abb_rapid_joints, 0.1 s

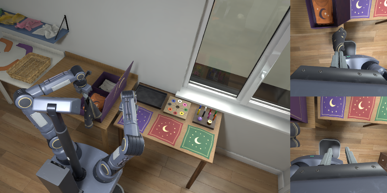R joints -65 -1 -36 101 -22 82 21, 358 -164 452, 14 0 -99, 17 -99 2, 39. L joints -34 0 -2 92 -20 93 24, 347 153 502, 11 -1 -99, -14 -99 -1, 2. Torso joints 570. Base. Camera -397 -507 1564, 64 21 -74, 39 -92 7
T_ROB_R: MoveAbsJ [-64.9,-1.0,-36.3,101.4,-22.1,82.5,20.8], vmax, fine, tool0;
T_ROB_R: g_MoveTo 39.0;
T_ROB_L: MoveAbsJ [-34.3,0.0,-1.6,92.5,-19.9,92.9,23.6], vmax, fine, tool0;
T_ROB_L: g_MoveTo 1.8;
Set_torso [570.1];
Set_base [0.0,0.0,0.0];

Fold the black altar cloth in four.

T_ROB_L: MoveAbsJ [-34.3,0.0,-1.6,92.5,-19.9,92.9,23.5], vmax, fine, tool0;
T_ROB_L: g_MoveTo 0.0;
Set_base [-0.1,62.4,0.0];
